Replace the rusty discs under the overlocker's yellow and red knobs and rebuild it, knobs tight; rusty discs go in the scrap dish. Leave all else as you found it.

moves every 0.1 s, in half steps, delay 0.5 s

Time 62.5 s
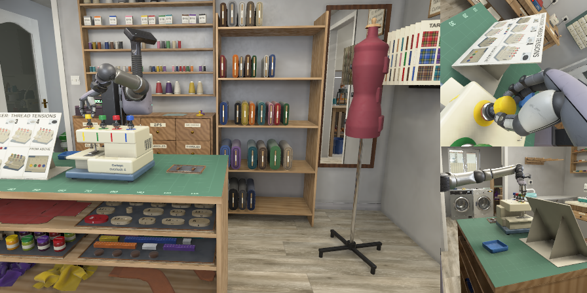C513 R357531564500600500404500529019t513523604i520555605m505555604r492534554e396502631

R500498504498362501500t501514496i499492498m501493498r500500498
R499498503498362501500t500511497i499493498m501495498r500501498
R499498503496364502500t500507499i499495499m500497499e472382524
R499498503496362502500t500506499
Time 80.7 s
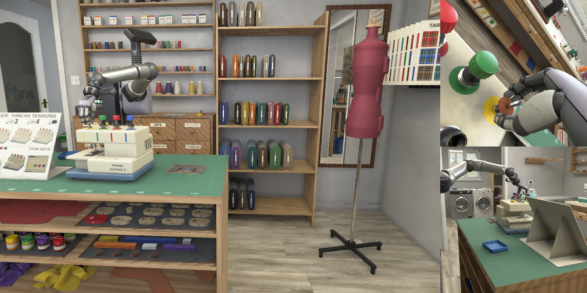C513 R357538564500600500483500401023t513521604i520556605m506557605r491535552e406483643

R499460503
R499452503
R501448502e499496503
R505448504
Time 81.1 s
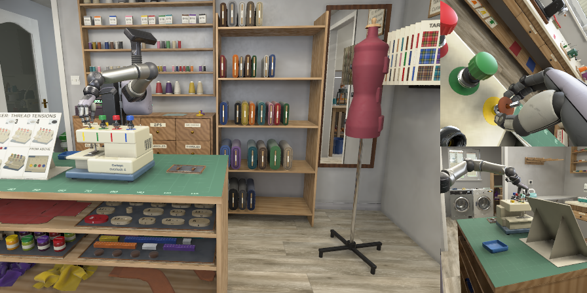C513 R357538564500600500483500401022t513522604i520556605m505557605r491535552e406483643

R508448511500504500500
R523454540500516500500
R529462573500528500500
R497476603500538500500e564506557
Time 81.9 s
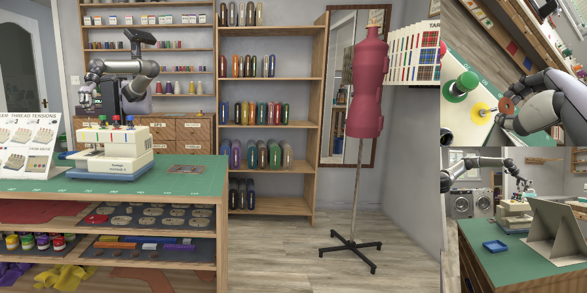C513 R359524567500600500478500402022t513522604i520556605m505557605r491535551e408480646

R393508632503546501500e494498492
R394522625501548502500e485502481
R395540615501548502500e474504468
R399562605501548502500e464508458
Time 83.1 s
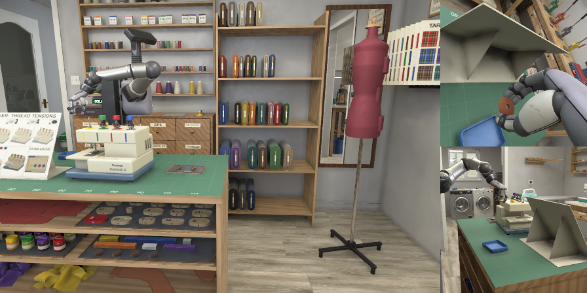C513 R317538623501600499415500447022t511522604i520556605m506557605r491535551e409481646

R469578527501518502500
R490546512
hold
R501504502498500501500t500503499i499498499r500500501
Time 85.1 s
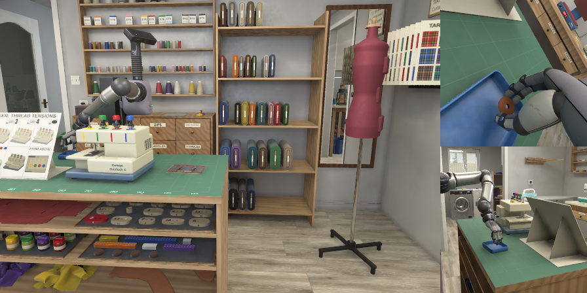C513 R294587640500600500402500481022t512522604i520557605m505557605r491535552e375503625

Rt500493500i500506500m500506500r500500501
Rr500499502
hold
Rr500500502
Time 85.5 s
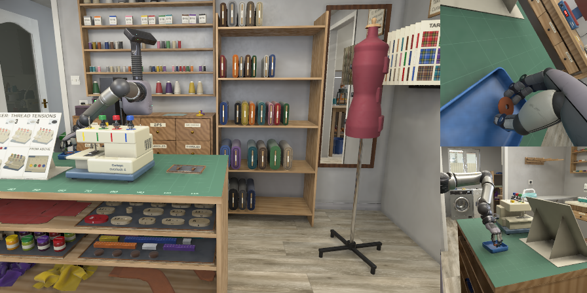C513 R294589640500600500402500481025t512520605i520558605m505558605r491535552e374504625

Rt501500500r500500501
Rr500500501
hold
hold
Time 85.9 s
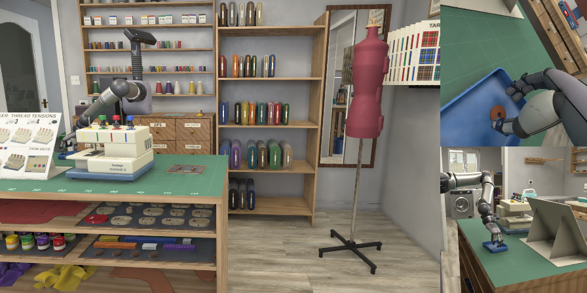C513 R294589640500600500402500481037t512514605i520563605m505564605r492534554e374504625

R503488501
R503472501
R508450498500496500500e525474505
R519428493500492500500e540460511
R548414475500480500500e566444522
R575404459500468500500
R602400445500456500500
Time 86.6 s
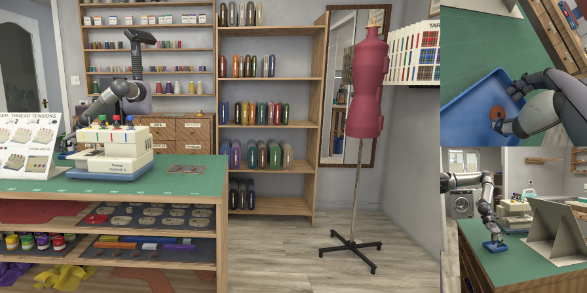C513 R294588640500600500402500481038t513514605i520564605m505564605r492534555e374504625

R616398437500450500500
R621398434500446500500
R623398434500444500500e605424603
R623396434500444500500e592428612
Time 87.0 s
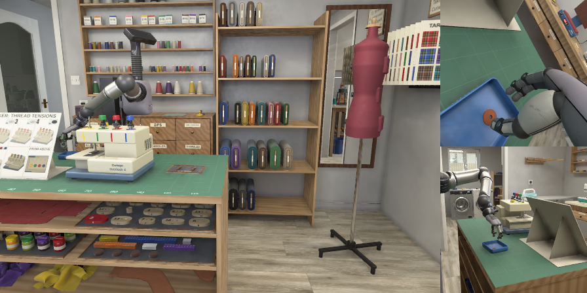C513 R298577637500600500403500475038t513514605i520564605m505564605r492534555e380498627

R625396433499444498500e578438615
R624400431499444498500e566456610
R627404432500444500500e555470602
R629416433500446500500e547484590
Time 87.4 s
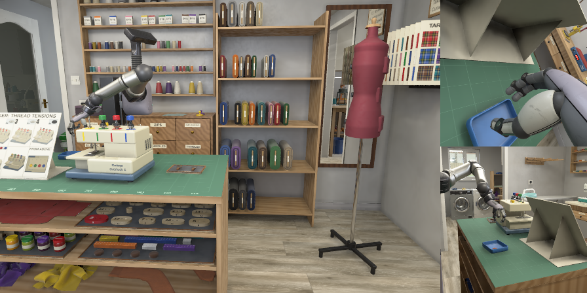C513 R317560626500600500414500448038t513514605i520564605m505564605r492534555e400486637

R637430433500446500500e536490578
R643450437502446499500e530498566
R650466438502444499500e523502553
R656480437499444498500e519506542
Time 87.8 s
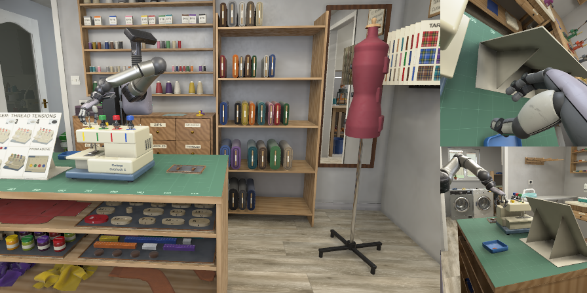C513 R338543614500600500436500423038t513514605i520564605m505564605r491534555e415475656

R659490437499444498500e515506528
R662496438499444498500e511508517
R663498440499444498500e507508505
R664500439499444498500e505510493
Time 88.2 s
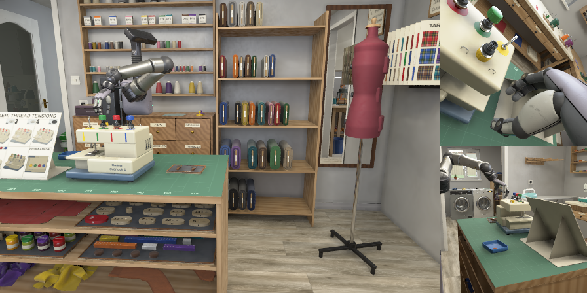C513 R361532603500600500463500407038t513514605i520564605m505564605r492534555e423473670

R663502440499444498500e501512479
R656514444499446498500e499516469
R646530451499446498500e498520461
R632554463499444498500e497526456
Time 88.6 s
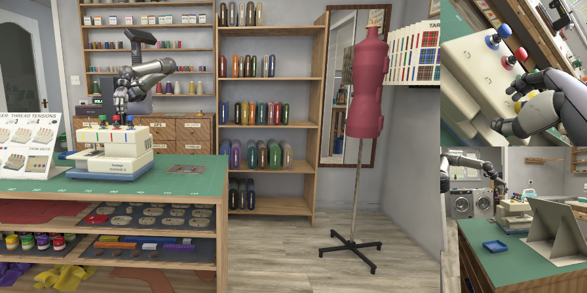C513 R387530591499600500495500400038t513514605i520564605m505564605r492534555e426474676

R619578474499444498500e497534452
R604606487499444498500e499544451
R592626495499446498500e500554448
R582642502499446498500e499564446
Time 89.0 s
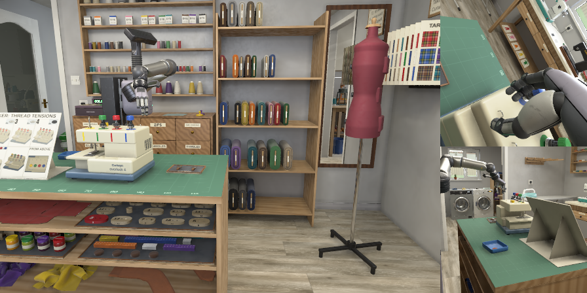C513 R414532581499600500527501404038t513514605i520564605m505564605r492534555e426477674

R575648506499448498500e498578445
R562642506498454496500e496582448
R546628506498464496500e494582454
R526598502
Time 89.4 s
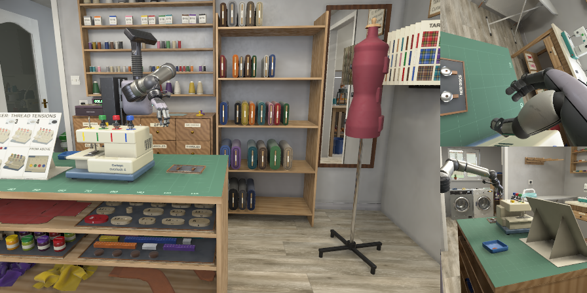C513 R435545577499600501556501417038t513514605i520564605m505564605r492534555e426482667

R510570502499490498500
R501538502
hold
hold
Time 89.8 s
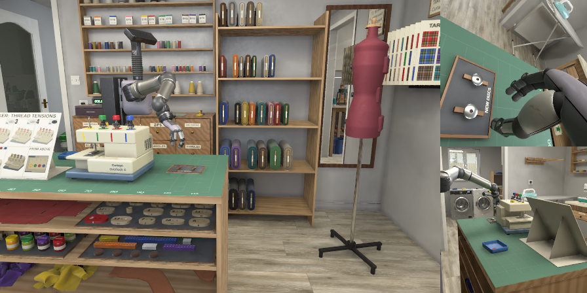C513 R448569577499600500578501437038t513514605i520564605m505564605r492534555e426494659

hold
hold
hold
hold
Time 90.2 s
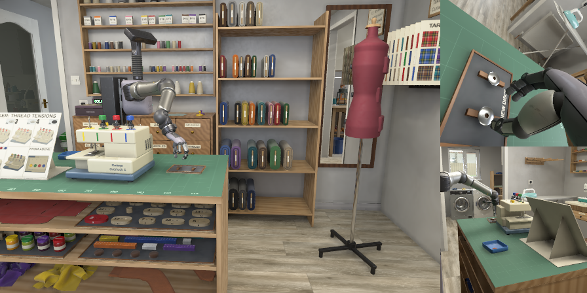C513 R450581577500600500582500443038t513514605i520564605m505564605r492534555e426503654

R496498500
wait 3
R497510506
R492522511
R492536511
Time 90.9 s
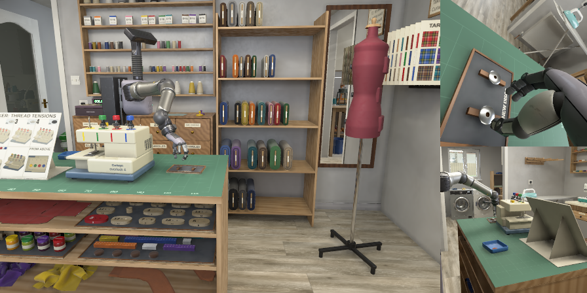C513 R450581577500600500582500443038t513514605i520564605m505564605r492534555e425503654

R495542507
R497538504
R498530501
R498520501
R499512503
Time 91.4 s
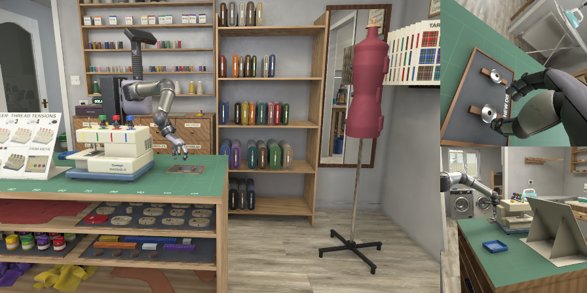C513 R449583578500600500582500443038t513514605i520564605m505564605r492534555e425504654

R499506503
hold
hold
Rt500505500i500496500m500496500
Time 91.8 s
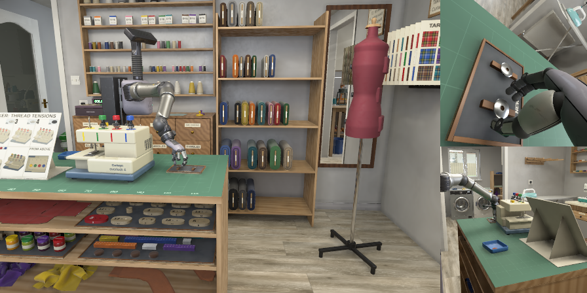C513 R449590578500600500582500443038t513514605i520564605m505564605r492534555e425507653

Rt500506500i500495500m500495500
Rt500506499i500495500
Rt500505499i500496500m500495500
Rt500504499i499499500m500499500
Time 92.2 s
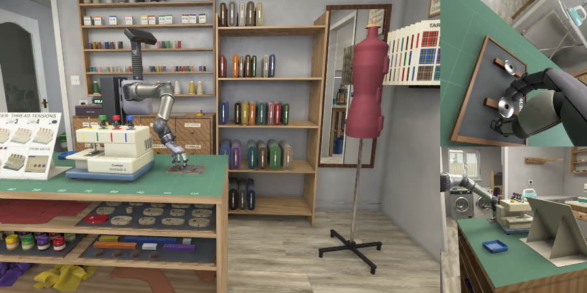C513 R449592578500600500582500443038t513514605i520564605m505564605r492534555e425508652

Rt499501500i500498500m500498500
Rt500501500
Rt500502500i500498500r500500498
Rt500504500i499498500m500498500
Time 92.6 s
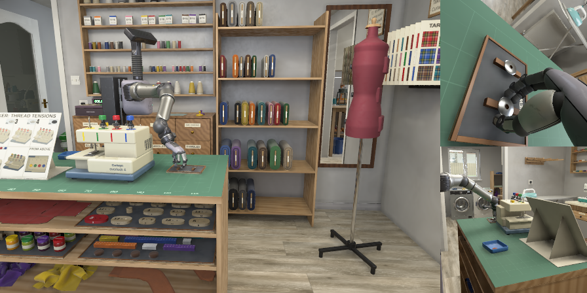C513 R449592578500600500582500443027t513520604i520559605m505560605r492534555e425508652

R499494503r500500497
R499490503i500497499m500497499
R499484503t501504499r500501498
R499480503t501503499
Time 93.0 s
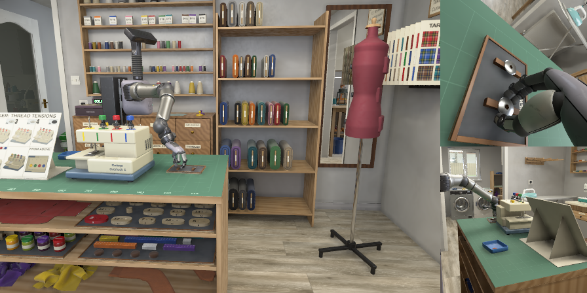C513 R449592578500600500582500443024t513521604i520557605m505558605r492534555e425508652

R498482501i500499500m500499500
Rt500504499i499498500r500500501
Rt500505499m500498500
Rr500499500
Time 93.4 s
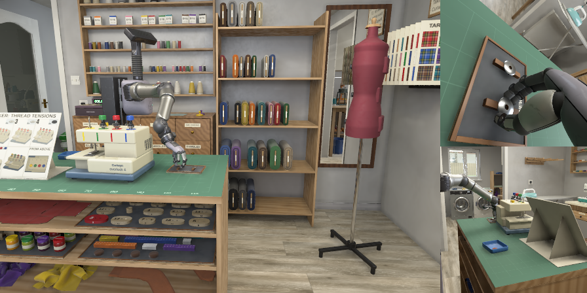C513 R449591578500600500582500443023t513522605i520556605m505557605r492534552e425508652

Rr500500499
Rt500504499
R499486503500502500500t500503500
R496468502t500502500i500498500m500499500r500500501e505486509
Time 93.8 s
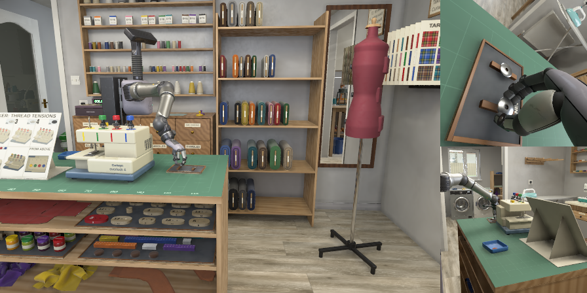C513 R449589578500600500582500443023t513522604i520557605m505557605r491535552e425506653

R484436495500508500500e505466513
R460404485500520500500e501444515
R440374475500530500500t500502499i500499499m500499499r500500501e497428515
R425360469500538500500e490420516
R417354466500542500500t500502500r500499501e488426515
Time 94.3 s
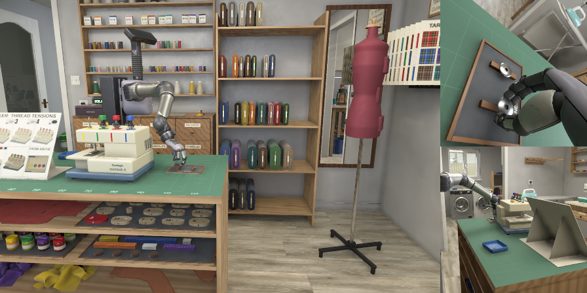C513 R449588578500600500582500442023t513521604i520556605m505557606r491535551e425506653

R416352465500544500500t500504500e485434515
R416352465500544500500t500505499i500498500m500498500e483444511
R416352465500542500500t501506499r500501499e480452506
R414356466500542500500t501505499r500501498e478460498
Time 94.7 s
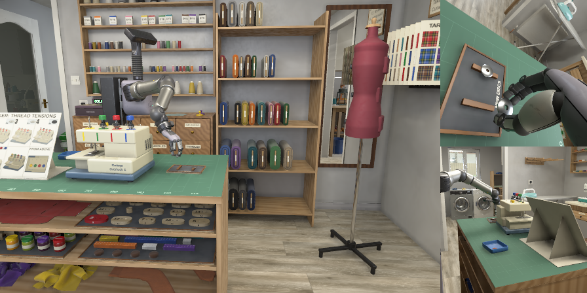C513 R444575576500600500576500435023t513521605i520556606m505557606r491535552e425498655

R410362466500542500500t500503499e475466491
R397384468500544500500t500502499e472474481
R378416469501544502500m500499499r500500501e467482472
R359452476500544500500t500502500i499499500e465488468
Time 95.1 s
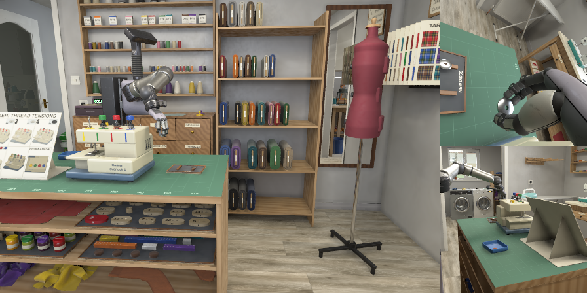C513 R430550570500600500558500419023t513521605i520557605m505557605r491534553e423486658

R343480485500542500500t500504499i499498499m500498499e465492467
R334496498498542501500t500505499e465492468
R331502509498542501500r500500499e465494468
R333506517499542503500i500498500e463496468
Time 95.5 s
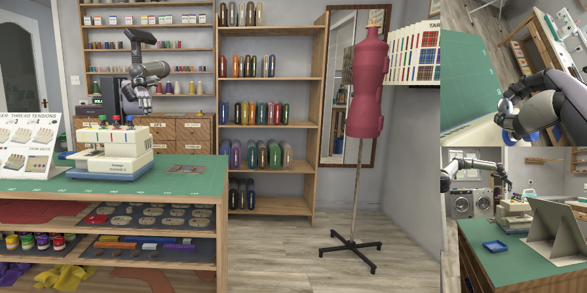C513 R415528564500600500536500407023t513521604i520556605m505557606r491535551e419479657

R340510518501540502500e459500465
R366518516501534502500r500500499e461504464
R407530512500524500500e475508473
R448534509e486510482
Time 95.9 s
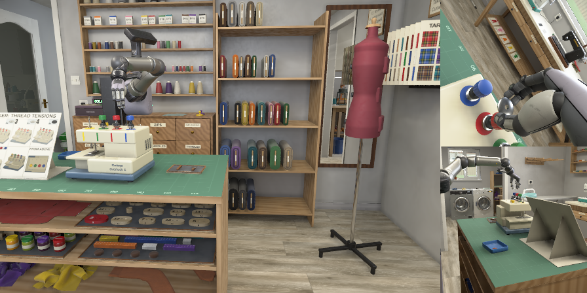C513 R390522560501600500512500401022t513521604i520556605m505557605r491535553e413477652

R479530507500506500500
R493522504
hold
R501504502
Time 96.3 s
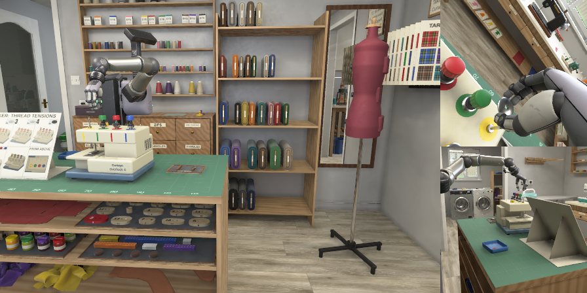C513 R363524563500600500489500401022t513522604i520556605m505557605r491535551e407477647

hold
hold
hold
hold
